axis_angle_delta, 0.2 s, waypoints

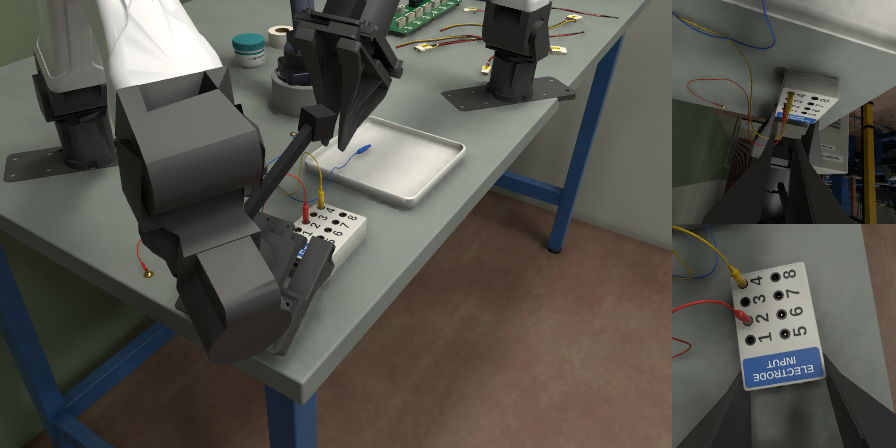R 355 -116 870, -36 42 -84, 75 67 1, 60. L 267 -49 941, 45 -53 -71, 75 66 -1, 17. Camera 792 -233 1245, -76 27 -60, 33 95 1

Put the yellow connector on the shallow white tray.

right position: 0.0 0.0 0.0; rotation: 0.50 0.62 -0.60 0.2; gripper: 5.0
left position: 0.0 0.0 0.0
